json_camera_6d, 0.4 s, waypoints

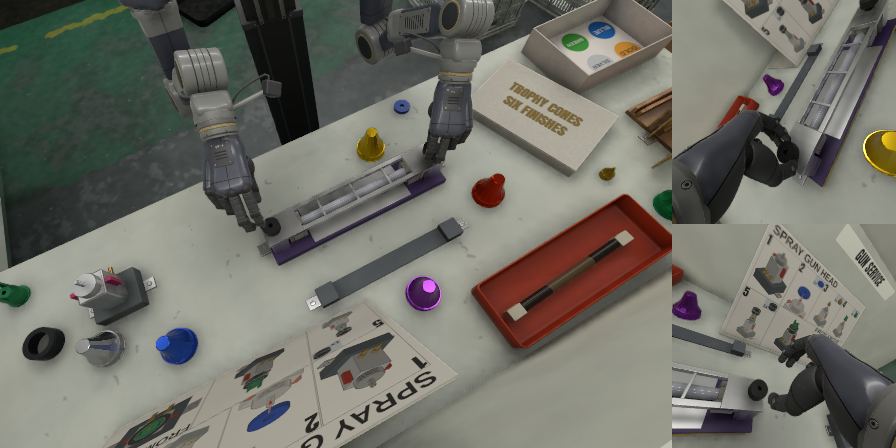R -144 -26 610, 17 63 75, 14 74 -66, 50, tips 15 15 124, 24 79 125, 6 80 125, -10 41 64, -22 39 59. L 205 -166 718, 5 40 91, 10 -91 40, 28, tips 17 -27 124, 24 -70 125, 6 -71 125, -10 -40 64, -21 -39 58. Base. Camera 697, -5 -40 -92
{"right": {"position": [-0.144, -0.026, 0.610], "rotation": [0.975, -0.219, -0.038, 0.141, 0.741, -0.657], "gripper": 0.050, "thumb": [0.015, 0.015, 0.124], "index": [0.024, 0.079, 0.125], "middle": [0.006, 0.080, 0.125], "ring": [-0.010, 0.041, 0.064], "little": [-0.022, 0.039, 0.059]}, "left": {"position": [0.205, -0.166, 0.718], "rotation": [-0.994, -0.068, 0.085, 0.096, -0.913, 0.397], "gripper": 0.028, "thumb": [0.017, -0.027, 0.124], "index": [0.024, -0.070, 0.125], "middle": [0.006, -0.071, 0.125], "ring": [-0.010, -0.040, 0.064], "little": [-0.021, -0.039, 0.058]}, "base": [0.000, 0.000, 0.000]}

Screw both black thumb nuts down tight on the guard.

{"right": {"position": [-0.154, -0.032, 0.595], "rotation": [0.915, -0.400, 0.053, 0.277, 0.528, -0.802], "gripper": 0.050, "thumb": [0.014, 0.014, 0.125], "index": [0.023, 0.079, 0.126], "middle": [0.007, 0.080, 0.125], "ring": [-0.010, 0.041, 0.066], "little": [-0.022, 0.039, 0.059]}, "left": {"position": [0.206, -0.167, 0.718], "rotation": [-0.787, -0.548, 0.284, 0.615, -0.734, 0.288], "gripper": 0.011, "thumb": [0.015, -0.053, 0.114], "index": [0.022, -0.054, 0.121], "middle": [0.006, -0.057, 0.120], "ring": [-0.010, -0.040, 0.061], "little": [-0.020, -0.039, 0.054]}, "base": [0.000, 0.000, 0.000]}
